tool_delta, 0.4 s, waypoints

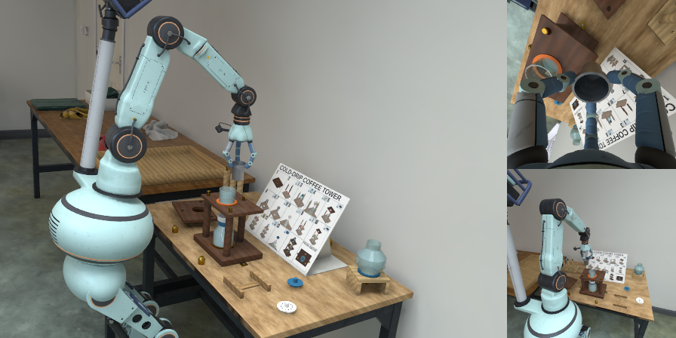R -6 538 1781, 1 100 1, 80 -1 60, 52, tips 0 -33 146, 29 17 146, -30 17 146. Base. Camera 839, 3 30 95, 100 -9 0

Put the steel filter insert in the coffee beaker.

R431460491501499500486t500515495i481489492m520489492 B500500500
